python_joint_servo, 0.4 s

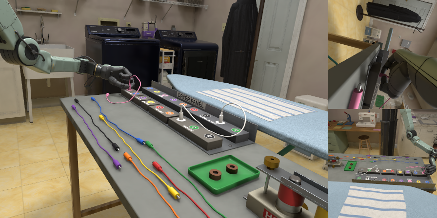R joints 5 24 57 -79 -67 24, 646 -286 45, -34 -86 -38, 90 -41 13, 0, tips 16 43 128, 25 66 132, 8 54 76, -13 51 68. Torso joints 684. Base. Camera -463 -716 329, 93 22 -31, 25 -97 6
arm.servo_j([0.085, 0.419, 0.998, -1.381, -1.176, 0.421])
arm.gripper.move(0.000)
arm.move_thumb(0.016, 0.043, 0.128)
arm.move_index(0.025, 0.066, 0.132)
arm.move_middle(0.008, 0.054, 0.076)
arm.move_ring(-0.013, 0.051, 0.068)
torso.move(0.684)
base.move(0.000, 0.000, 0.000)

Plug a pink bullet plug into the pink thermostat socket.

arm.servo_j([0.085, 0.409, 1.033, -1.366, -1.191, 0.390])
arm.move_thumb(0.027, 0.070, 0.111)
arm.move_index(0.031, 0.038, 0.110)
arm.move_ring(-0.014, 0.051, 0.068)
